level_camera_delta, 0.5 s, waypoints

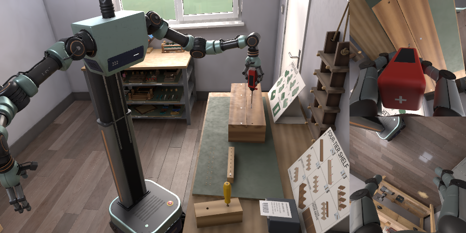R -565 624 656, -10 96 26, 32 28 -91, 112, tips 0 -65 146, 12 65 147, -12 64 147. L 386 670 1464, 1 100 -6, -75 5 66, 35, tips 0 25 144, 12 -28 147, -12 -27 146. Base. Camera 1784, -5 51 86, 100 10 0

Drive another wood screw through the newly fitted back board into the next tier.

R500500500t500499500i500500500m500500500 L500511500500500500485t500468485i500529490m500529489 B500500500
